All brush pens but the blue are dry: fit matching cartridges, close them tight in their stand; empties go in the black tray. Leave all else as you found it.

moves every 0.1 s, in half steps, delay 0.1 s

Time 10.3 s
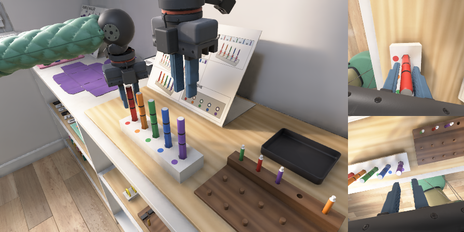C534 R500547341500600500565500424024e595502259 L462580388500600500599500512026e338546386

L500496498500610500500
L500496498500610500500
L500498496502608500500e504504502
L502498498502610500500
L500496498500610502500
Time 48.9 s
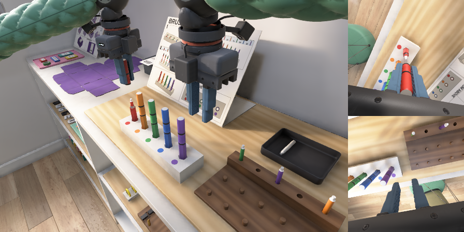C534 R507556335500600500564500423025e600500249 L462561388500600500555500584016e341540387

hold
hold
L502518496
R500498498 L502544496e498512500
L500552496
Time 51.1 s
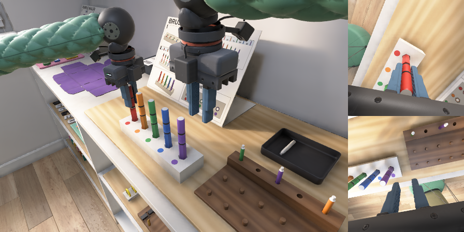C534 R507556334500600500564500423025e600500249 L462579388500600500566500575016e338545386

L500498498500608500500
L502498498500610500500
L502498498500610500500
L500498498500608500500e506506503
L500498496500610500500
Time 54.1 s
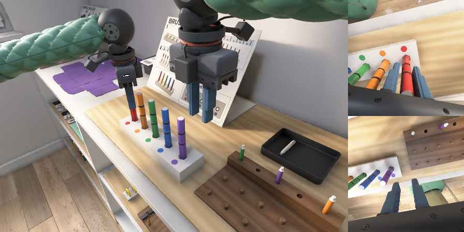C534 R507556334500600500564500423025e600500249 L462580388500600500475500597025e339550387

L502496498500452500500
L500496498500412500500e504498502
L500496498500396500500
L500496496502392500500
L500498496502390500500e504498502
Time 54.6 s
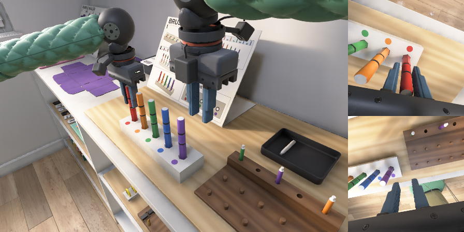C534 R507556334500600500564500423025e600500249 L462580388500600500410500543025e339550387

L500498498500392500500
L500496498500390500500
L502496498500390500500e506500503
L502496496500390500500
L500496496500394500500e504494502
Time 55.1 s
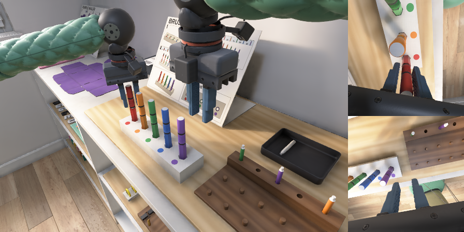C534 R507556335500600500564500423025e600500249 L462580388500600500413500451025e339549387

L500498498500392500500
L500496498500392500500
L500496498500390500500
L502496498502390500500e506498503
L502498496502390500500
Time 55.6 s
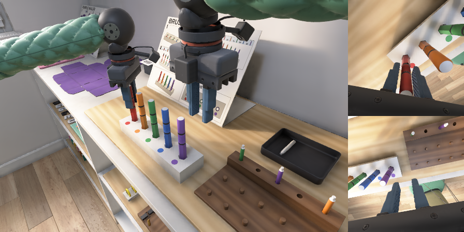C534 R507556335500600500564500423025e600500249 L462580388500600500498500400025e338548386

L500496496500392500500
L500498498500390500500e502498502
L500496498500390498500
L500496496500390498500
L500496496500392500500e508500503
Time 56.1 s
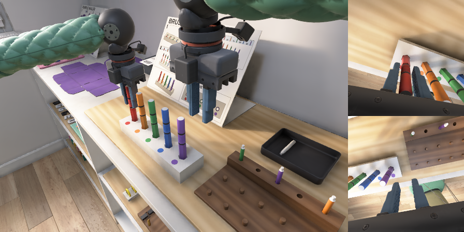C534 R507556335500600500564500423025e600500249 L462580388500600500590500457025e338547386

L500496498500390500500
L502496498500388500500e502494502
L500498498500390500500
L500496498500400500500
L500496496500438500500
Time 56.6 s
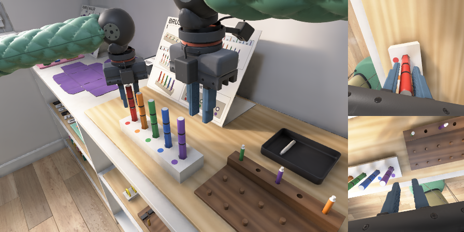C534 R507556334500600500564500423025e600501249 L462580388500600500589500546025e338546386

L500496496500478500500
hold
L502498498502500500487
hold
hold
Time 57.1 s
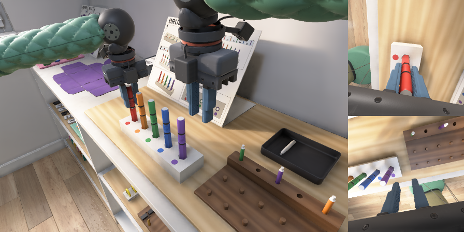C534 R507556334500600500564500423025e600501249 L462580388500600500584500554017e338546386

L500496498
L500496498500508500500
L500496498500548500494
L500496496500588500500e508502503
L500496496500606500500
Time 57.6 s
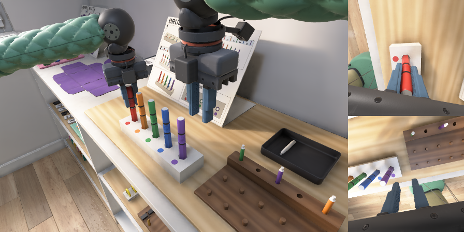C534 R507556335500600500564500423025e600500249 L462580388500600500598500522017e338546386

L500496498500608500500
L500498498500608500500e508506503
L502498498500608500500
L502496498500610500500
L502496498500608500500e504504504
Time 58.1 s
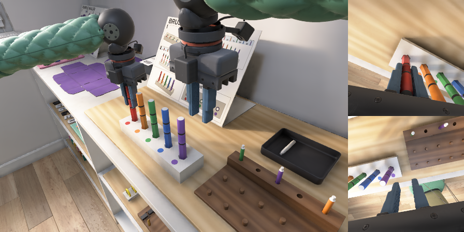C534 R507556334500600500564500423025e600500249 L462580388500600500567500426017e338547386

L502496496502608500500
L500496496502612500500
L500498498500610500500
L502498498500608500500e506506503
L502498496500610500500
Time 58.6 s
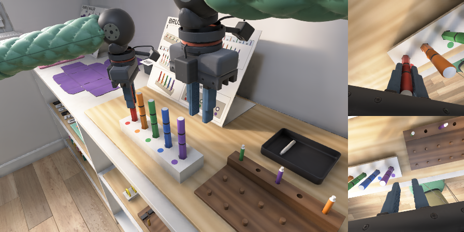C534 R507556334500600500564500423025e600500249 L462580388500600500470500405017e338548386

L502496496500608500500
Re499508506 L502496498500608500500e504504502
L500496498500608500500
L500496496500608498500
L500496496500608498500e506506501
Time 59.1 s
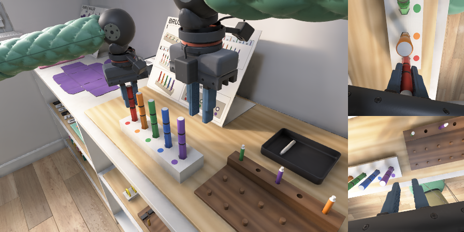C534 R507556334500600500564500423025e600500249 L462580388500600500402500478017e339549387

L502496496500608500500
L502496496500610500500
L502498498500610500500e506506503
L500498498500608500500
L500496496500608500500
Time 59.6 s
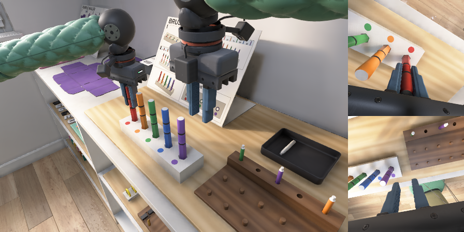C534 R507556334500600500564500423025e600500249 L462580388500600500440500580017e339550387

L500496496500602500515e504506502
L502496498500564500509
hold
hold
hold
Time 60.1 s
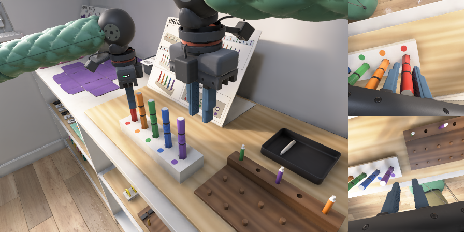C534 R507556334500600500564500423025e600500249 L462580388500600500475500597026e339550387

hold
L500498496500454500500
L500498496500408500500
L500496498500392500500e504496502
L500496498500390500500
L500496496500390500500
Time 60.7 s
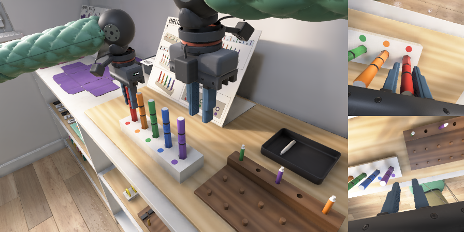C534 R507556335500600500564500423025e600500249 L462580388500600500421500561026e339550387

L500498496500390500500e504500502
L500496498502390500500
L500496498502390500500
L502496498500390500500e506496503
L502496498500392500500
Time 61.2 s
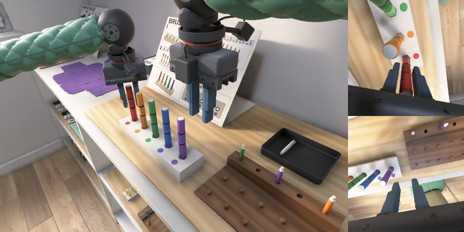C534 R507556335500600500564500423025e600500249 L462580388500600500412500452026e338549387

L500496496500392500500
L500498496500392500500
L500496498500392500500e504498502
L500496498500392500500
L502496498500392500500
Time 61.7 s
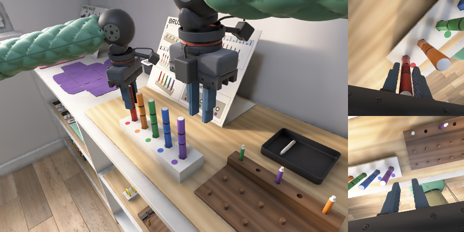C534 R507556335500600500564500423025e600500249 L462580388500600500497500400026e338548386

L502496496502388500500e506496503
L500496496502390500500
L500496498500390498500
L500498498500392498500e506500501
L500496498500392500500
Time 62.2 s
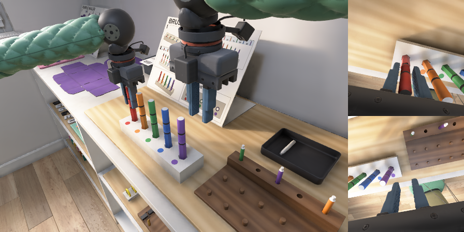C534 R507556334500600500564500423025e600500249 L462580388500600500580500440026e338547386

L500496496500392500500
L500496496500392500500e504496502
L500496498500388500500
L500496498500398500500
L502496496500440500500
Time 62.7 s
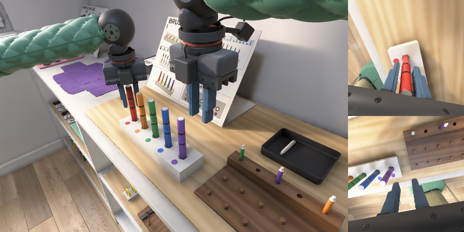C534 R507556334500600500564500423025e600500249 L462580388500600500589500546026e338546386

L500498496500478500500
hold
L500496498502500500487
hold
hold
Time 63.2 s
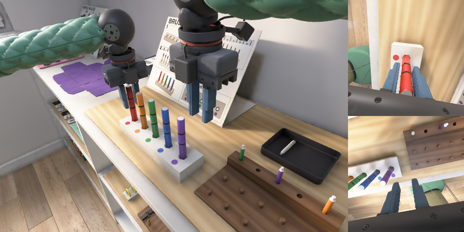C534 R507556334500600500564500423025e600500249 L462580388500600500584500554017e338546386

hold
L502496498500508500500
L502496498500548500494e506500503
L500498498500590500500
L500498496500606500500
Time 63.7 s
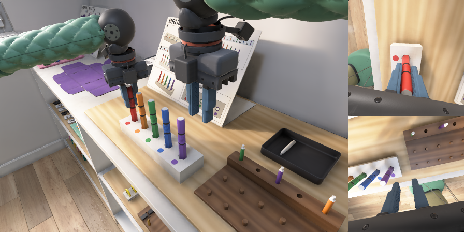C534 R507556335500600500564500423025e600500249 L462580388500600500595500531017e338546386

L500498496500608500500e508506503
L502496498500610500500
L502496498500608500500
L502496498500610500500e506506503
L502496496500610500500
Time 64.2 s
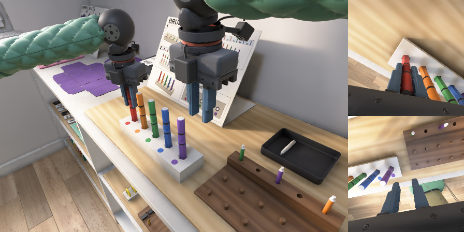C534 R507556335500600500564500423025e600500249 L462580388500600500576500434017e338547386

L500496496500610500500
L500498498500608500500e502502502
L502498498500610500500
L502496496500610500500
L502496496500610500500
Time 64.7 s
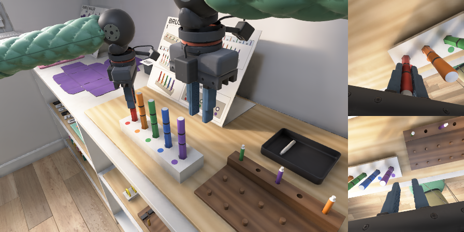C534 R507556334500600500564500423025e600500249 L462580388500600500480500402017e338548386

L500498498500608500500e502504502
L500498498500606500500
L500496496500608500500
L502496496500610500500
L502498498500610500500e506506503
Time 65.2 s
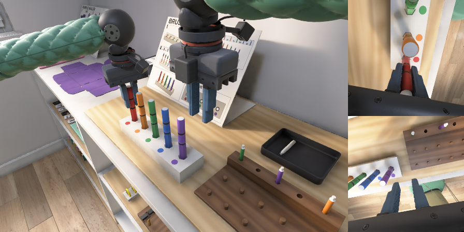C534 R507556335500600500564500423025e600500249 L462580388500600500403500477017e339550387

L500498498500610500500
L500496496500608500500e500506502
L500496496500610500500
L502498498500608500500
L502498498500610500500e502502502
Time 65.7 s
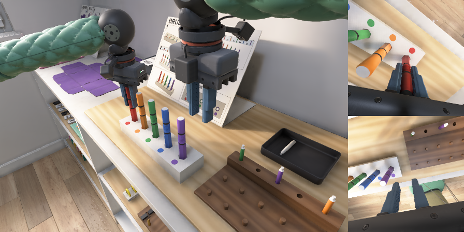C534 R507556334500600500564500423025e600500249 L462580388500600500432500574017e339551387

L500496496500600500515
L500496496500562500509
hold
hold
L500498498500492500500
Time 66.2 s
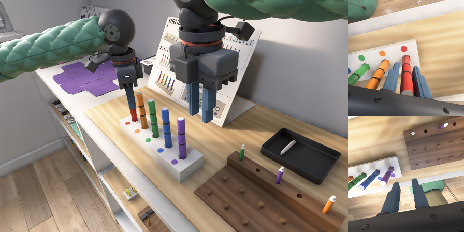C534 R507556335500600500564500423025e600500249 L462580388500600500475500597026e339550387

L500498498500454500500
L502496498500412500500
L502496498500392500500e502496502
L500496496502392500500
L500496496502390500500
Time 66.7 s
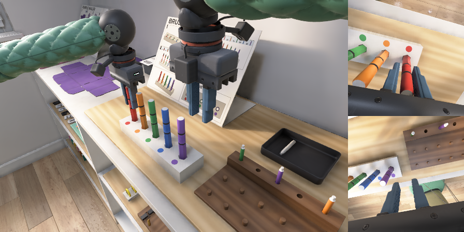C534 R507556335500600500564500423025e600500249 L462580388500600500420500560026e339549387

L500496498500392500500
L500496498500392500500e502496502
L502496498500392500500
L502496496502392500500
L500498496502390500500
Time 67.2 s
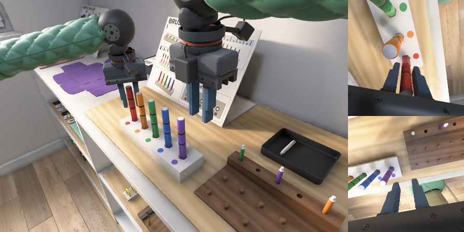C534 R507556334500600500564500423025e600500249 L462580388500600500413500452026e339549387

L500496498500392500500e502498502
L500496498500390498500
L500496498500390500500
L500498496500390500500e508500503
L502496496500390500500
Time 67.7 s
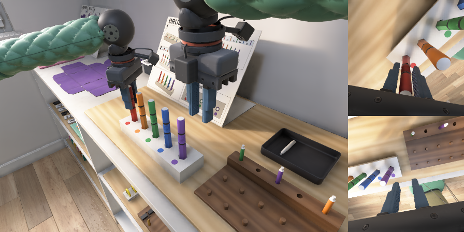C534 R507556334500600500564500423025e600500249 L462580388500600500487500401026e338548386

L502496498500390500500
L500498498500392500500e504496502
L500496498500392500500
L500494496500390500500
L500496496500390500500
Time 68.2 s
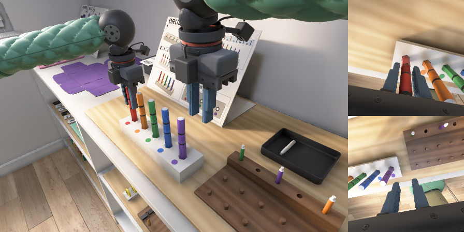C534 R507556334500600500564500423025e600500249 L462580388500600500579500439026e338547386

L500498498502390500500e502498502
L500498498502398500500
L500496496500436500500
hold
hold
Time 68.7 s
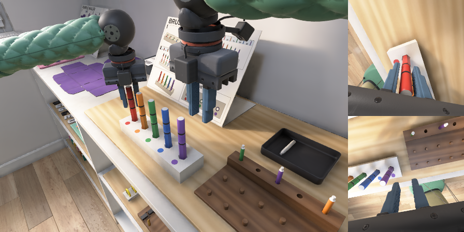C534 R507556334500600500564500423025e600500249 L462580388500600500599500515026e338546386

L502496498500500500487
hold
hold
hold
L500498498
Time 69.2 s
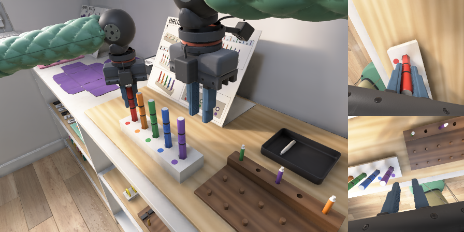C534 R507556334500600500564500423025e600500249 L462580388500600500599500515017e338546386

hold
L500498498502500500495
hold
hold
L500498498500548500500
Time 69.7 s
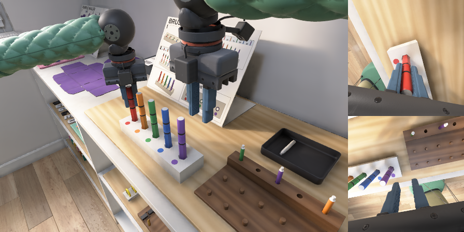C534 R507556334500600500564500423025e600500249 L462580388500600500599500515017e338546386

L500498498500594500500e502500502
L500498498500608500500
L502498498502608500500
L502498498502606500500
L502500498500608500500
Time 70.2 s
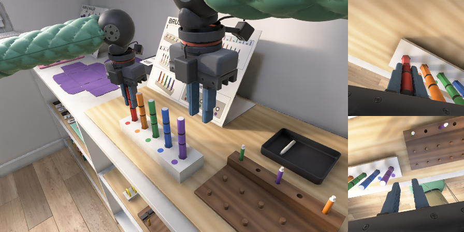C534 R507556334500600500564500423025e600500249 L462580388500600500568500427017e338547386

L502500498500610500500e506506503
L502500496502610500500
L502500496502608500500
L502500498500608500500e502502502
L502500498500610500500
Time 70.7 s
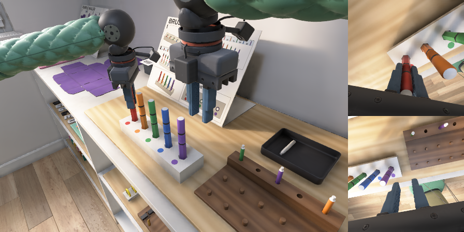C534 R507556334500600500564500423025e600501249 L462580388499600500460500408017e338548386

L502500498500610500500
L502500496500608500500
L502500496500608498500e502506502
L502500496500610498500
L502502496500610500500
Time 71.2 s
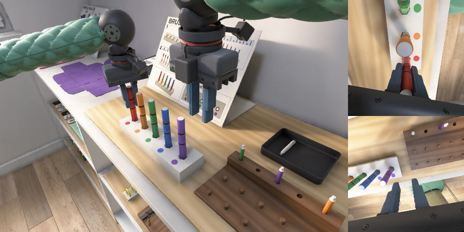C534 R507556334500600500564500423025e600500249 L462580388500600500401500488017e339549387

L502502496500608500500e502504502
L502502496500610500500
L500502496500610500500
L500502496498608500500
L500502496498612500500e502506502
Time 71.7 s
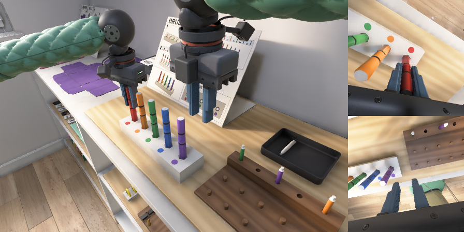C534 R507556334500600500564500423025e600500249 L462580388500600500439500579017e339550387

L502502496500602500500
L500502496500566500500
L500502496500522500514
hold
hold
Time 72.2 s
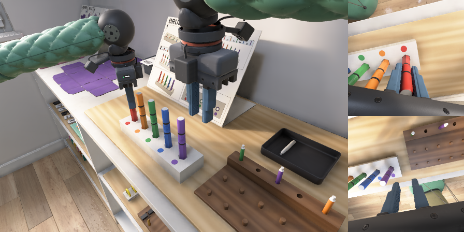C534 R507556335500600500564500423025e600500249 L462581388500600500475500597031e339551387

hold
hold
hold
hold
hold
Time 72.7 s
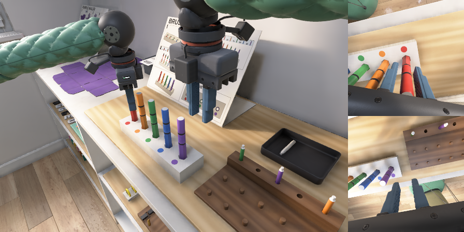C534 R507556334500600500564500423025e600500249 L462581388500600500475500597031e338551387

L500472498
L500442498
L502416496
L505406491e527472511
L521420472e540470516
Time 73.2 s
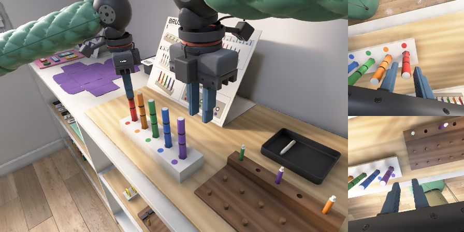C534 R507556334500600500564500423025e600500249 L463563387500600500474500597031e342546388

L539446454
L543474449
L536492458
L519500474
hold
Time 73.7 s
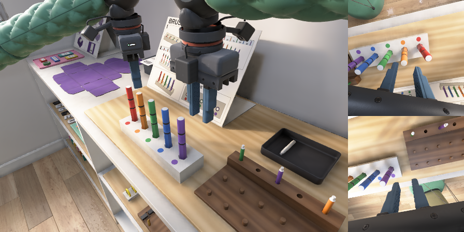C534 R507556335500600500564500423025e600500249 L471559378500600500475500597031e352542392

hold
L500496496
hold
hold
hold
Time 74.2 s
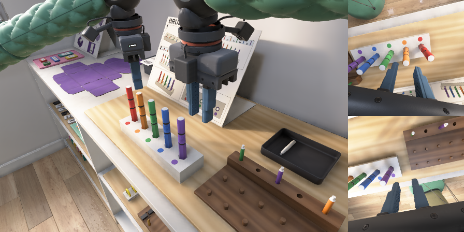C534 R507556334500600500564500423025e600500249 L471559378500600500475500597031e353542392

hold
L502498496
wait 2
L500496498
L498510498
L498538496
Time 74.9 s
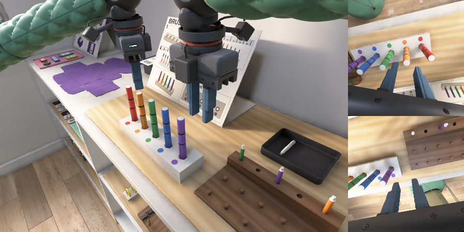C534 R507556334500600500564500423025e600500249 L471559378500600500475500597031e352543392

L498560496
L500566498e490522497
L500566498
L500560496
L500542498
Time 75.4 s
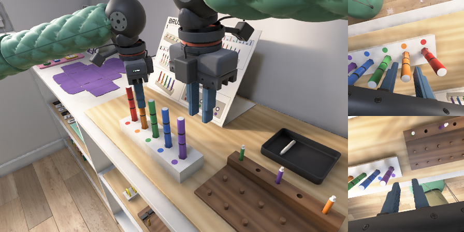C534 R507556335500600500564500423025e600500249 L471576378500600500475500597031e349549391

L502518498
hold
hold
L500496496500500500481
hold
L500496498
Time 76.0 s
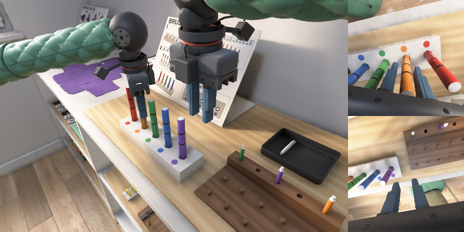C534 R507556334500600500564500423025e600500249 L471581377500600500475500597027e348550391

hold
hold
hold
L500496498500500500494
hold
hold
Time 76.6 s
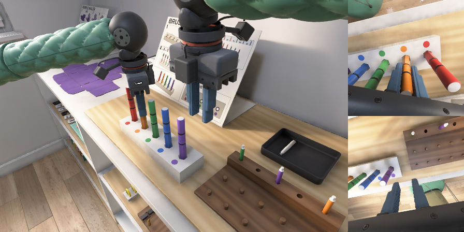C534 R507556334500600500564500423025e600500249 L471580378500600500475500597017e348550391

hold
hold
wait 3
L500498496502454500500
L500498496502408500500
L500496498500394500500e504498502
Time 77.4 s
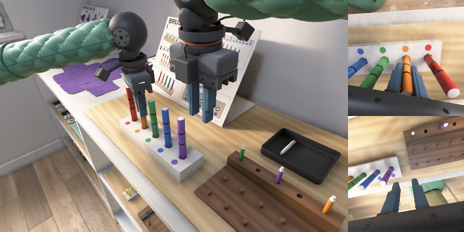C534 R507556334500600500564500423025e600500249 L471581378500600500444500583017e348550391

L500496498500390500500
Re501506506 L500496498500390500500e504494502
L500496498500392500500
L500496498500392500500
L500496498500390502500e504494502
